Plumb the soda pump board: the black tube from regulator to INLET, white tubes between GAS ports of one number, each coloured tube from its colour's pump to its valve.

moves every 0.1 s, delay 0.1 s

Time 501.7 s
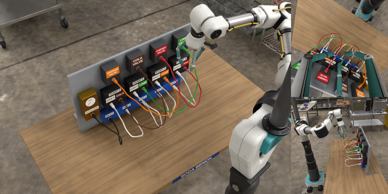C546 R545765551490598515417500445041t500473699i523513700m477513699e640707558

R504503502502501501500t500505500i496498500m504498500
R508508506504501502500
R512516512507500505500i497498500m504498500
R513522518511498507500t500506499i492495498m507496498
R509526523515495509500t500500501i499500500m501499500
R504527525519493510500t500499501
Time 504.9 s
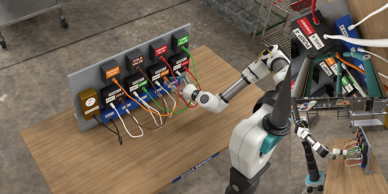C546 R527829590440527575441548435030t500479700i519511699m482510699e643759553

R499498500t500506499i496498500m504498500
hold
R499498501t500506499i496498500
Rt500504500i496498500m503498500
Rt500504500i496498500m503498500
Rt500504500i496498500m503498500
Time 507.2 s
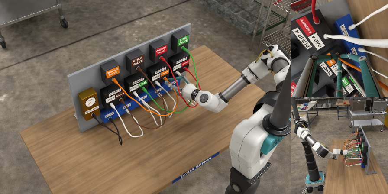C546 R527829591440527575441548435004t500492697i507504699m493505698e642759554

R493498509
R493498509
R493498509
hold
hold
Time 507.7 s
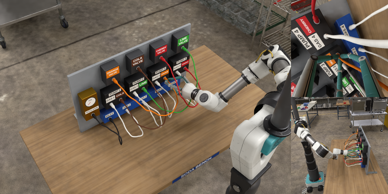C546 R526828591440528575442548435004t500492697i507505699m493505698e642758554

R495498506
R498498502
R500498499
R502498496
R502498495
hold
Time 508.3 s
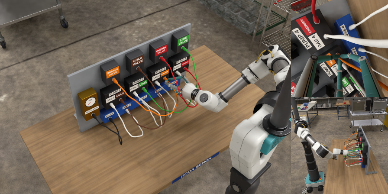C546 R527828591440528575441548435004t500492697i507504699m493505698e643759553

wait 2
Rt500521491i469482483m529482484
Rt500513495i478487489m520487490
Rt500498500i497498497m502498498
Rt500488502i510506500m490505501
Rt500486502i512507500m488507501
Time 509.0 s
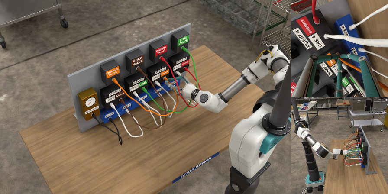C546 R527828591440527575441548435005t500491697i508504699m493505698e643759553

R501499498t500489502i512507501m488507502
Rt500497501i505503501m495502501
Ri500500501m499500500
Rt500501500i499499500
hold
R500499498
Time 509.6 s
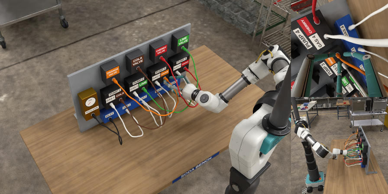C546 R527828590440527575441548435031t500478700i519511699m481511700e643759553

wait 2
R504498498501500498500
R508496499501500495500
R516487499501501491500
R522475499499502488500e521475504
R525459498496503487500e528464505
R525446495493504489500
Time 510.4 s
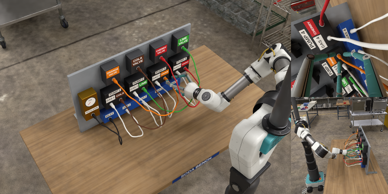C546 R531826590443532576444553436031t500478700i519511699m481511699e646756554

R521437490488506492500
R517433486485508495500
R512432480481510498500
R508436476478511500500e512465501
R506442472476512501500e507467502
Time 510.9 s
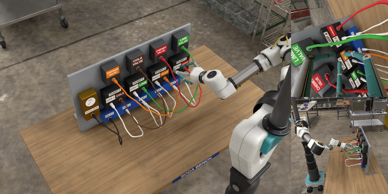C546 R540804587453549573444548432031t500478700i519511699m481511699e657741554

R505449470475512501500e500466503
R506457469474513500500
R507462469474513499500
R509466470474513498500
R510469470474513497500
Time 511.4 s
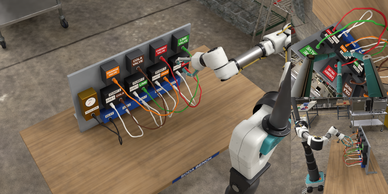C546 R543786576463571560432523431031t500478700i519511699m481511699e657728556

R511471470475513495500
R511472470475512493500
R509471469475512491500
R506470468476511490500
R500469468478508489500
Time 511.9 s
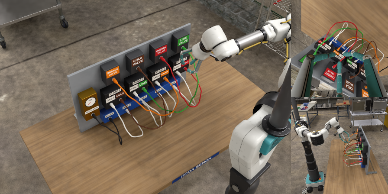C546 R547776564476589538421505439031t500478700i519511699m481511699e653718556

R494469470481505490500
R489473475486503491500
R488478480491501494500
R491486487495500496500
hold
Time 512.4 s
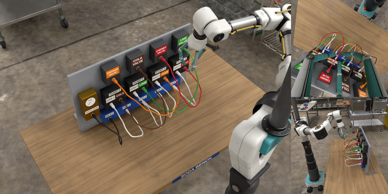C546 R546766552489598517417500445031t500478700i519511699m481511699e642709557

hold
hold
R500499498
hold
hold
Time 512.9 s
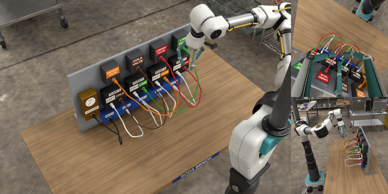C546 R545765551490598515417500445031t500478700i519511699m481511699e640708558

hold
hold
hold
R500499498
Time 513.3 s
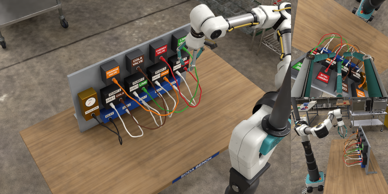C546 R545765551490598515417500445031t500478700i519511699m481511699e640708558

hold
hold
hold
R500499498
hold
hold
hold
R500499498
done
